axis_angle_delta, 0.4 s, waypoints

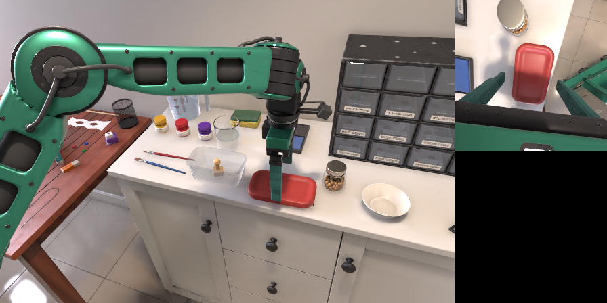R 421 -742 58, 0 0 -100, -74 67 0, 125. Camera -72 -437 613, 74 -25 -63, -39 -91 -9

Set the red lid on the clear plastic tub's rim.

position: 0.1 0.0 -3.6; rotation: -0.13 0.99 0.02 0.1; gripper: 11.5
